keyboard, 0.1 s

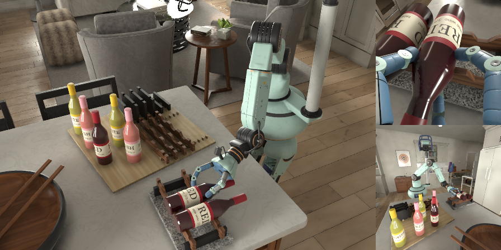R 36 859 779, -67 37 -65, -41 54 73, 56, tips 0 -40 146, 31 17 146, -29 17 146. Base. Camera 954, -1 60 80, 100 2 0

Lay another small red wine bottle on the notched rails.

> x15
